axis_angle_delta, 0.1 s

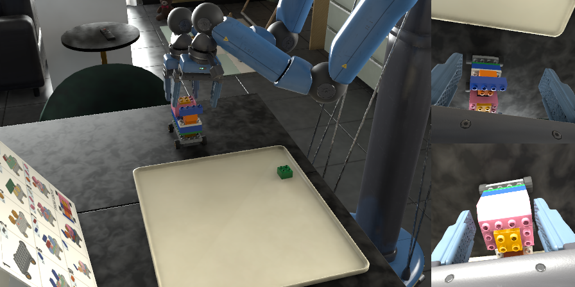R 510 -186 873, 4 0 -100, -100 -1 -4, 72. L 512 2 945, 16 -8 -98, 99 1 16, 94. Base. Camera 747 1131 1542, -21 -82 -53, -97 26 -1

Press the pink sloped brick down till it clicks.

right position: -0.7 -0.4 2.6; rotation: 0.18 -0.97 -0.17 4.3
left position: -0.1 0.0 0.0
base: 0.0 0.0 0.0
